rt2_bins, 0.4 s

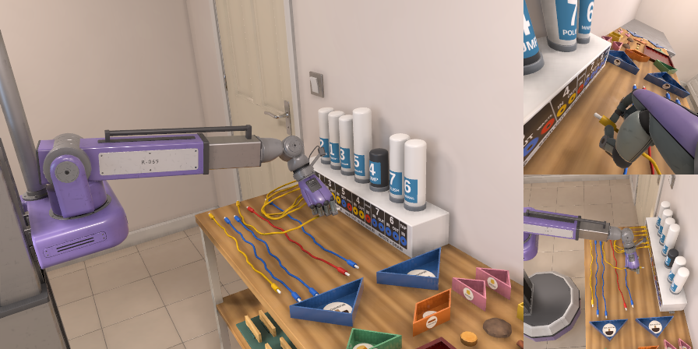R 713 -178 58, 28 11 -95, -6 -99 -13, 0, tips 19 37 105, 19 57 103, 7 32 70, -8 29 64, -17 31 56. Base. Camera -2 -1341 767, 37 85 -38, 89 -44 -11

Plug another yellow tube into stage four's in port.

0 152 130 113 127 128 133 255 128 128 128 128 129 129 128 128 128 128 128 128 128 128 128 128 128 128
